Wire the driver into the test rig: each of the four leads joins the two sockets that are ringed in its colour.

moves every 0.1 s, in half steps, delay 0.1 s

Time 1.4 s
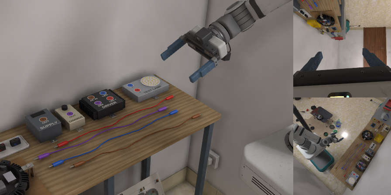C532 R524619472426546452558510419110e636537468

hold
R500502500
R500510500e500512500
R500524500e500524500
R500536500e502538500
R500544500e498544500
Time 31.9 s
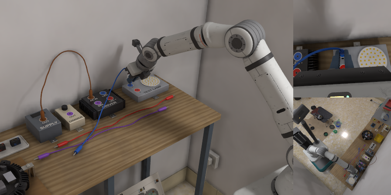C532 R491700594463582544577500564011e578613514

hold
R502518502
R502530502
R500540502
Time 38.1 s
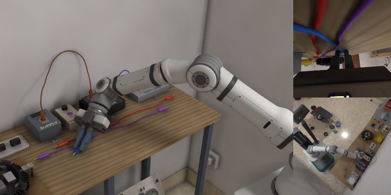C532 R451711495464557427589500455011e550638505

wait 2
R498482500502502502500
R500462502507502505500
R499442506526504515500
R498440511545504525500
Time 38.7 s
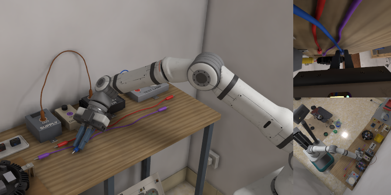C532 R451708496462558428589502455011e551635504

R498444517562502529500
R499454525569500525500
R503456530574498518500
R506452538576494509500
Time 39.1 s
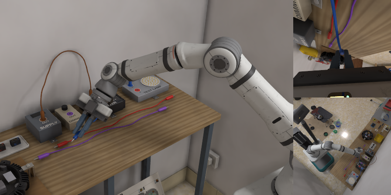C532 R450697499449573454585534461011e561619496

R511448551576488501500
R517450564575484495500
R523460583573482488500
R530466596572480482500
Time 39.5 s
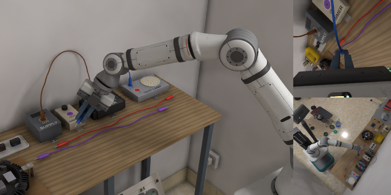C532 R452687509449585492586551491011e568610489

R534480613568478474500
R541490626567476469500
R543496638562480465500
R544500642556484465500
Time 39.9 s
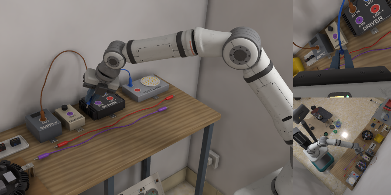C532 R459682530460588527591533527011e569609489

R540512643542490468500
R530526635529494475500
R515540613515498486500
R503548585
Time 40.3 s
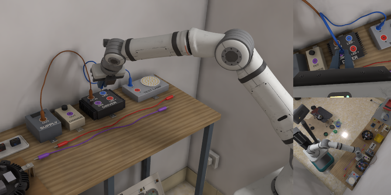C532 R466684558474583550591503541011e566614496

R496540554
R494528530500500500500
R497512513
hold
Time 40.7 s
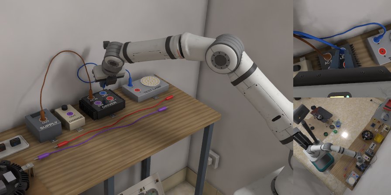C532 R466692571476582552591500542011e562620502

hold
hold
hold
R498510502
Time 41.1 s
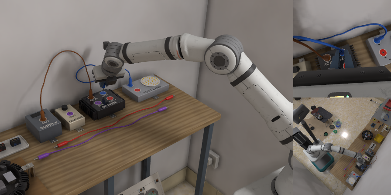C532 R466692571476582552591500542011e562621503

R497516505
R497518507
R499510504
R500508502
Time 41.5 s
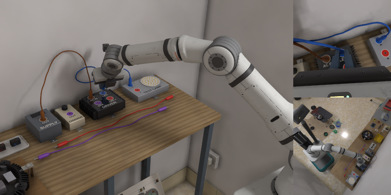C532 R465695572476582552591500542011e561622503

R498508502
R498510502
R500510500
hold
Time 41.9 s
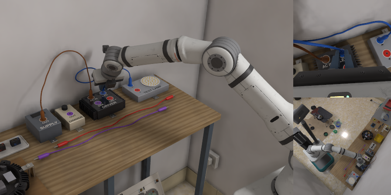C532 R465697573476582552591500542011e560623504

hold
hold
R500516502
R500530502
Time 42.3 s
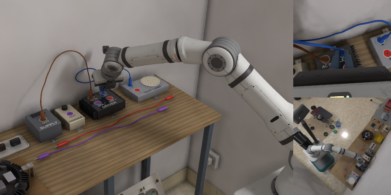C532 R465697572476582552591500542011e560623504

R500538502
R500538502
R500536502
R500534502
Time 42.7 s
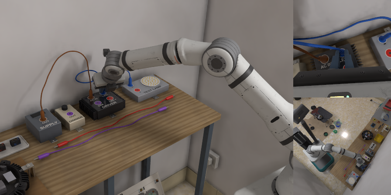C532 R465700572475581554591501542011e560624504

R502526502
R502514502
R502506502
R502498502
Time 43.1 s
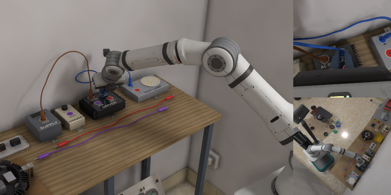C532 R465700572475581553591500542011e560624504

R502496502
hold
hold
hold
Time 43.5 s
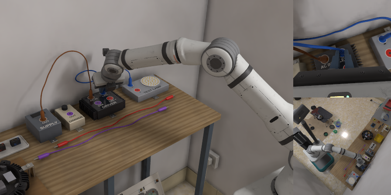C532 R465700573476582552591500542011e560624504

hold
R502498500500500500519
R502502500
hold
R500500500
R500496498
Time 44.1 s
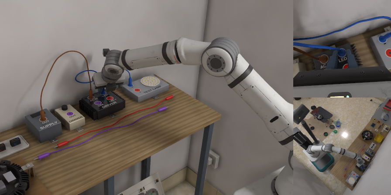C532 R465700573476582552591500542027e560624504

R501492496
R505480487
R511464477
R517438457497502503500
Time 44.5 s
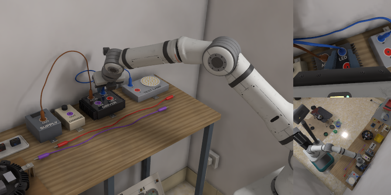C532 R466697571476582552591500542030e561623503

R519420440491506506500
R508424418473516516500
R488442402456526524500
R466470393445536529500
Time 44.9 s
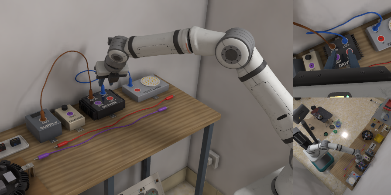C532 R468683557473586544593512534030e567613497

R449490391443542529500
R436508387445546527500
R429514387447548526500
R427514387447546528500
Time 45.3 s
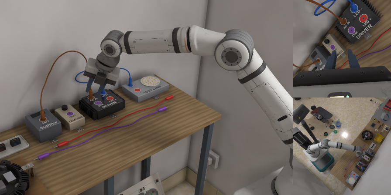C532 R458681535465592519593537496030e566613494

R430512391445544529500
R431510397443540529500
R435512402439536528500
R440518409436532525500
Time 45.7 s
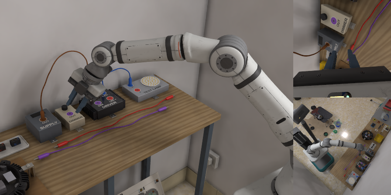C532 R444683513450587498577544454030e562616490

R447524418431526522500
R451532429428520516500
R456542440429514512500
R459556448436508508500
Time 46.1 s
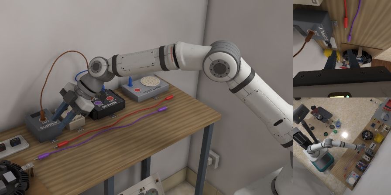C532 R433688497437571469562523425030e558620491

R463566455448504506500
R473562469468502503500
R482548484
R492524494
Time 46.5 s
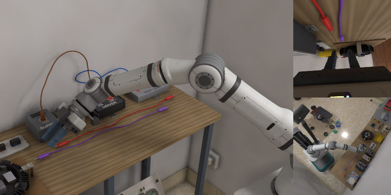C532 R427701489434557452559500419030e550632494

R498510498500500500500
R500502500
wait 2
R497508497
R492520494
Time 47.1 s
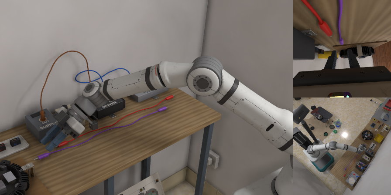C532 R426703488434557452559500419030e548634494

R488534492
R486538493
R491532496
R495522497
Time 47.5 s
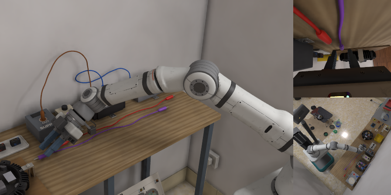C532 R424709487434557451559500419030e546638493

hold
R500504498
hold
R500502498500500500470
hold
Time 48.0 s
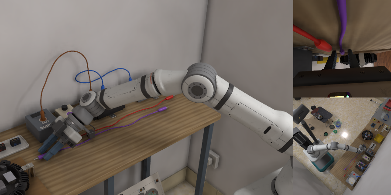C532 R423711487434557451559500419030e545640493

hold
hold
hold
hold
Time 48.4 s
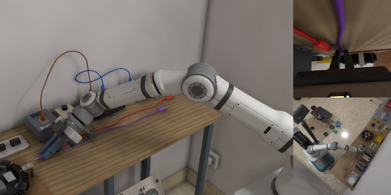C532 R424711486434557451559500420011e545640493

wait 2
R500482502502500500500
R500460502509500502500
R501442506530496506500
R504442509551492509500
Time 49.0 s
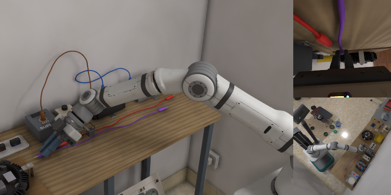C532 R423708487434558452559502419011e546638493

R505444515567486507500
R507448521573482506500
R510450526574478502500
R513450532573476496500
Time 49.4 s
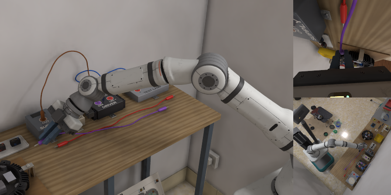C532 R424697490434570473565537434011e551628487

R519452541570472490500
R523458548569468487500
R528470559568464483500
R533476562565464481500
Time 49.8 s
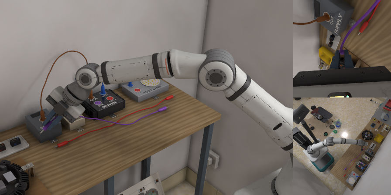C532 R428687497440580498577557473011e554623483

R533488566563462478500
R536494568560460474500
R534500570557458471500
R532504571556458469500
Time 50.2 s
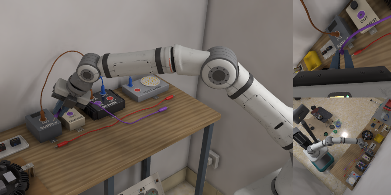C532 R434684511450584519586547520011e555622483

R528510571556458465500
R523518573552460466500
R510532573537472473500
R497544570523484483500
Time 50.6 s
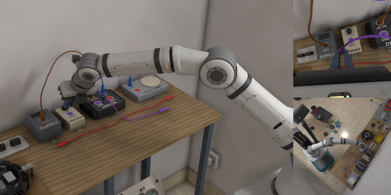C532 R440686525460583538581512557011e554623485

R489542552
R491530531
R494512510
R497504503
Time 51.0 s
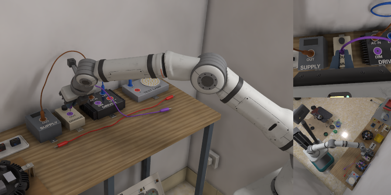C532 R439694536464582544577500564011e550630489

hold
hold
R500508502
R499514504
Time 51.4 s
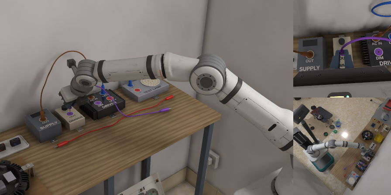C532 R439694537464582544577500564011e549631490

R499516506
R499510504
R498508502
R498508500
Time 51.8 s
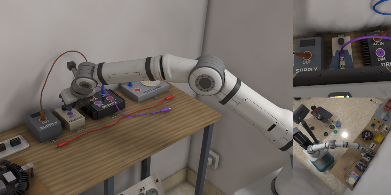C532 R438697537464582544577500564011e549632490

R498508500
R500510502
hold
R500506502
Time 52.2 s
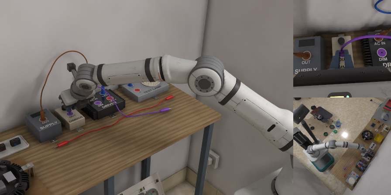C532 R438699537463582544577500564011e548633490

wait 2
R500518502
R500530502
R500538502
R500540502
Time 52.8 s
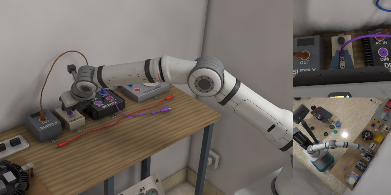C532 R438700537463582544577501564011e548633490

R500536502
R500534502
R500524502
R500514502
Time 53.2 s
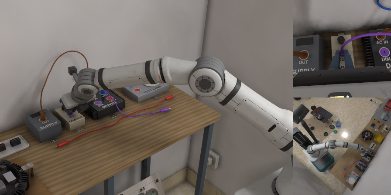C532 R438701537462581545577501564011e548633490

R500506502
R502498502
R502496502500500498500
hold
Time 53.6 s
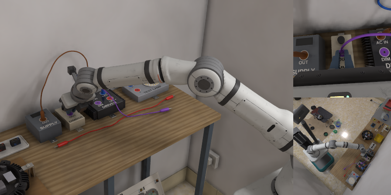C532 R438701537463582544577500564011e548633490

hold
R502498502500500500519
R502502502
hold
R500500500
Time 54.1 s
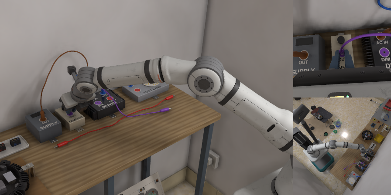C532 R438701538463582543577501564017e548633491

R500498498
R503492495
R509480488
R518462480
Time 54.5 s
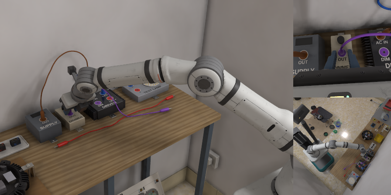C532 R438701537463582544577500564030e548633490

R532436468503498495500
R548420460506494488500
R573422471514486470500
R597440492522476450500
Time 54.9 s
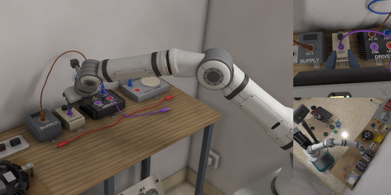C532 R444690532465582545576496565030e554623487

R609470520522470435500
R613492538518468432500
R614506550513468429500
R613512554508470428500
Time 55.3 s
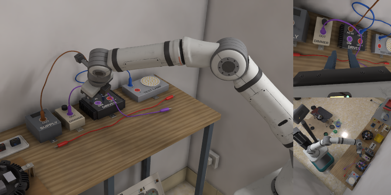C532 R465682534488585552553461575030e562615485

R610512551504470427500
R610512549498472427500
R607510546490474427500
R602512545486478427500
